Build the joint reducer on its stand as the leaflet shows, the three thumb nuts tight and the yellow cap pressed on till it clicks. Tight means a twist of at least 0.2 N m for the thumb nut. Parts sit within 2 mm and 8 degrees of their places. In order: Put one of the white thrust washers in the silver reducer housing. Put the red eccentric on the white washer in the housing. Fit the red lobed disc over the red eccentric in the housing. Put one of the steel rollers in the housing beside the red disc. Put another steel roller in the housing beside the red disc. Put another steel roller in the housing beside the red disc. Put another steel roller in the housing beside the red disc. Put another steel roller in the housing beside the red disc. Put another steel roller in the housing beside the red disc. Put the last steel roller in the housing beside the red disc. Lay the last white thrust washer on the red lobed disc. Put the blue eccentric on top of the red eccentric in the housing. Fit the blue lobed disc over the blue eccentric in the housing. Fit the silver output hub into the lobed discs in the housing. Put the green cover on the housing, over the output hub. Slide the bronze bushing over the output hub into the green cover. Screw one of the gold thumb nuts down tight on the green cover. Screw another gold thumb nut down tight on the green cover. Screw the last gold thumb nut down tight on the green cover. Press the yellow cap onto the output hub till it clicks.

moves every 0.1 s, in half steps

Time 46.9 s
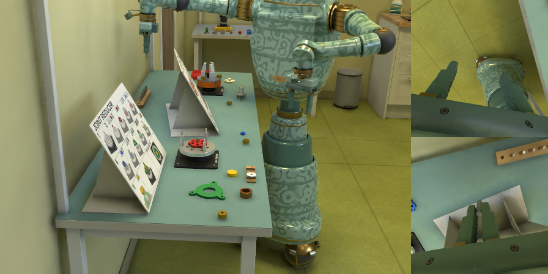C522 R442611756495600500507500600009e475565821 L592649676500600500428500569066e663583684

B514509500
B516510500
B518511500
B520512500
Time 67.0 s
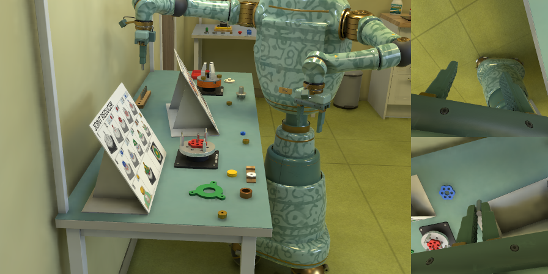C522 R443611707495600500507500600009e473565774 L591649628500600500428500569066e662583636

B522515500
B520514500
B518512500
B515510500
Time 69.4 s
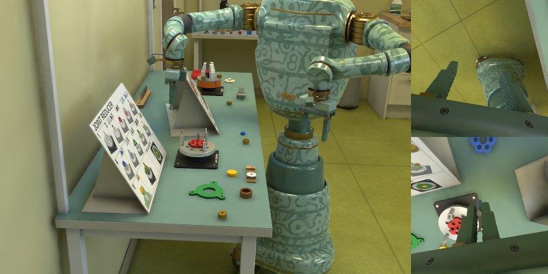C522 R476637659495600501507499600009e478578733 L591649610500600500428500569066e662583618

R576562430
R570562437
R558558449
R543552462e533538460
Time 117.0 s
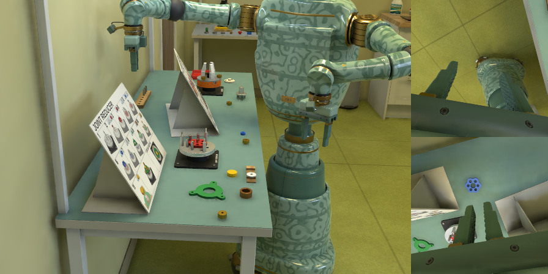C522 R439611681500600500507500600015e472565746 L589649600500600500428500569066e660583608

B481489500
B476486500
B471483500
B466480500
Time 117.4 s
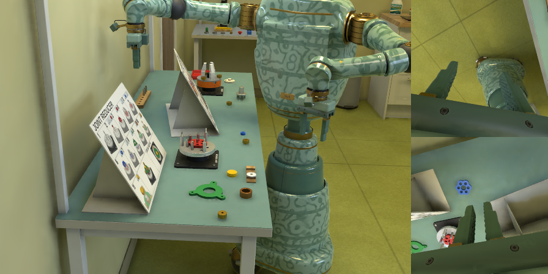C522 R440611693500600500507500600015e472565757 L590649612500600500428500569066e661583619

B460476500
B457474500
B454473500
B452472500
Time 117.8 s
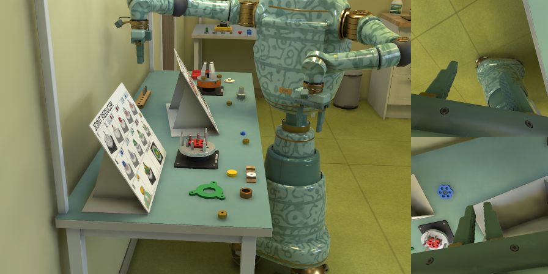C522 R441611714500600500507500600015e474565778 L592649633500600500428500569066e663583640

B450470500
B450470500
B450471500
B450471500
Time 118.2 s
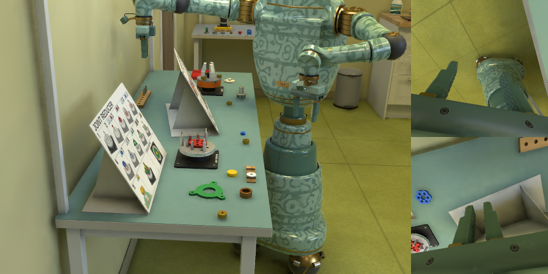C522 R443611738500600500507500600015e476565803 L593649658500600500428500569066e664583665

B453472500
B456473500
B459476500
B464479500
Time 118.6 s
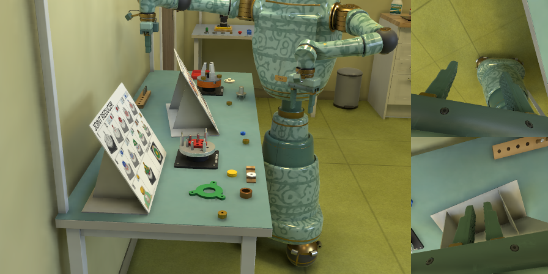C522 R444611761500600500507500600015e477565824 L595648680500600500428500569066e666583687

B468481500
B473484500
B479487500
B485491500
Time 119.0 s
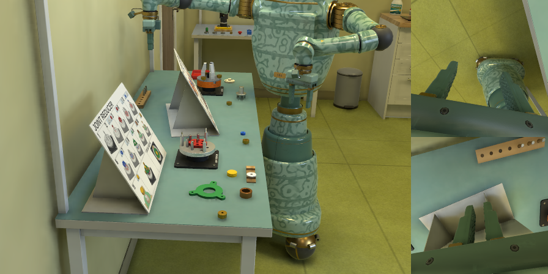C522 R446611774500600500507500600015e478565838 L596648693500600500428500569066e667583701

B492495500
hold
hold
hold
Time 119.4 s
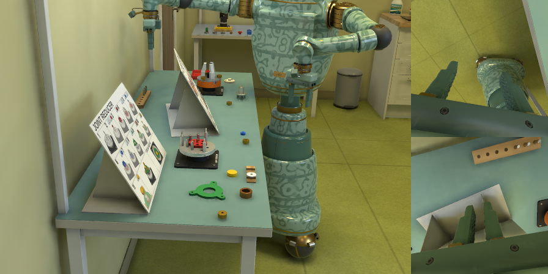C522 R446611776500600500507500600015e478565840 L596649695500600500428500569066e667583703

hold
R497514514500500500507
R492534527
R486560546500500502500
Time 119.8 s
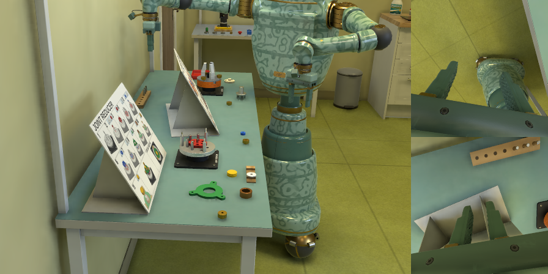C522 R445615779500600500507500600022e478567843 L596649695500600500428500569066e667583703

R481578559
R477588569500500502500
R477594571499500504500
R479596573
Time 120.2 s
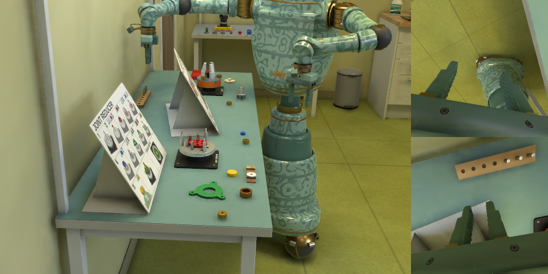C522 R440633792498600500507500600022e477575855 L596649695500600500428500569066e667583703

R479596573500500502500
R477592571500500502500
R480588565499500504500
R485576552
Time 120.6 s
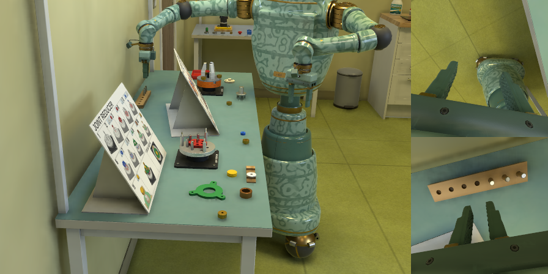C522 R435653807496600500507500600022e479581864 L596649695500600500428500569066e667583703

R487562540
R493544525
R497528514
R499512506
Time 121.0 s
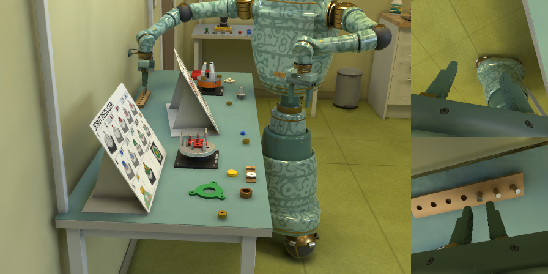C522 R433664813495600500507500600022e480585865 L596649695500600500428500569066e667583703

hold
hold
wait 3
R500498498
hold
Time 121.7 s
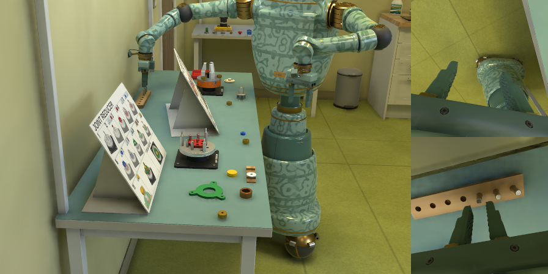C522 R433664812495600500507501600022e480585865 L596649695500600500428500569066e667583703

hold
hold
R497518504502500500500
R493536505
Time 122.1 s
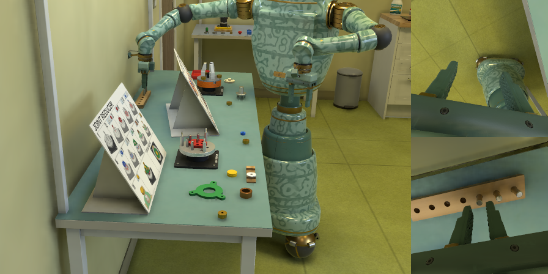C522 R432667813495600501507500600022e479585864 L596649695500600500428500569066e667583703

R493538503
R498530502
R500516502500500502500
hold
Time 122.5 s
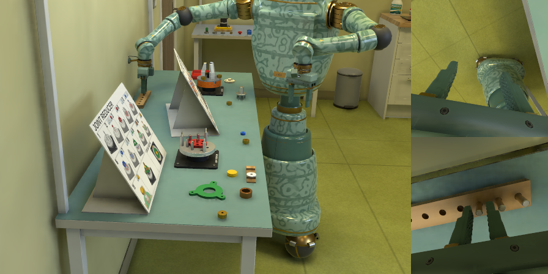C522 R432672813495600501507500600022e479588862 L596649695500600500428500569066e667583703

hold
hold
R502500500500500500478
hold
hold
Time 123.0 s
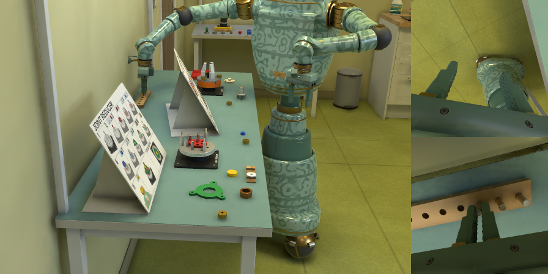C522 R432672813495600501507500600009e479588862 L596649695500600500428500569066e667583703

hold
R500486500
R500464500
R504436489
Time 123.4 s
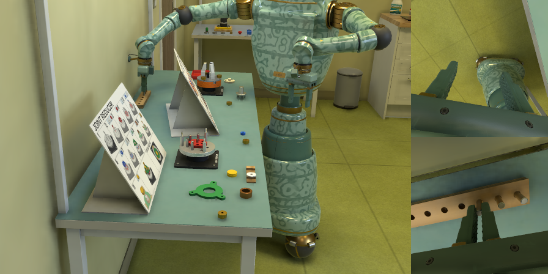C522 R432669813494600501507500600009e479587863 L596649695500600500428500569066e667583703

R511410466
R518396444
R523392431
R524392423
